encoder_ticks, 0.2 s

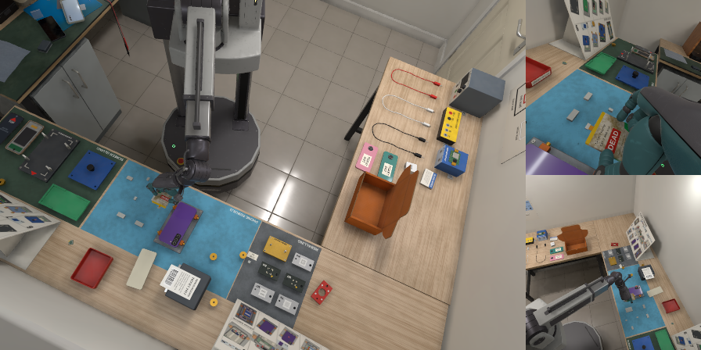R joints -2 77 100 -40 -80 130, 649 -111 116, 32 -11 -94, -39 -92 -3, 22, tips 16 19 107, 16 79 106, 7 33 70, -8 28 63, -18 31 56. Torso joints 710. Base. Camera 1043 123 1272, -40 10 -91, 0 99 11
2027,2927,100,1588,1136,3527,22,16,19,107,16,79,106,7,33,70,-8,28,63,-18,31,56,710,0,0,2048

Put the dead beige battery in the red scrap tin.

2058,2932,80,1583,1148,3502,8,16,29,104,18,67,102,7,33,71,-9,29,62,-17,31,57,710,0,0,2048
